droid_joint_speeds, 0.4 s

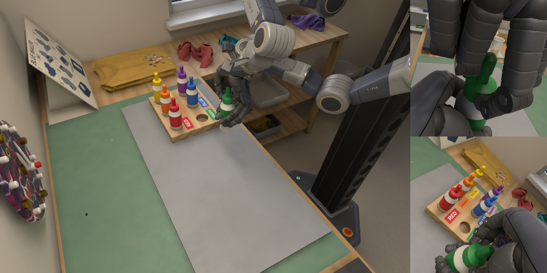R joints 10 109 -105 86 92 -110 149, 471 -109 253, 0 0 -100, 17 -98 0, 23, tips 9 29 124, 24 66 125, 7 68 125, -10 43 56, -22 42 51. L joints -67 52 14 47 -74 -109 153, 490 -107 178, 77 11 -63, 10 -99 -6, 15, tips 15 -29 123, 23 -57 124, 7 -61 124, -11 -44 56, -22 -41 51. Torso joints 630. Base. Camera 805 423 731, -31 -63 -71, -89 45 -1

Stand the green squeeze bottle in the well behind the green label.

[0.00, 0.00, 0.00, 0.00, 0.00, 0.00, 0.00, 0.93, 0.002, -0.002, 0.003, -0.001, -0.006, -0.002, 0.000, 0.002, 0.001, 0.000, 0.000, 0.000, 0.000, 0.000, 0.000, 0.00, 0.00, 0.00, 0.00, 0.00, 0.00, 0.00, 0.80, -0.003, 0.048, 0.013, 0.003, -0.014, 0.004, 0.003, -0.029, 0.013, 0.000, 0.000, 0.000, 0.000, 0.000, 0.000, 0.000, 0.000, 0.000, 0.000]
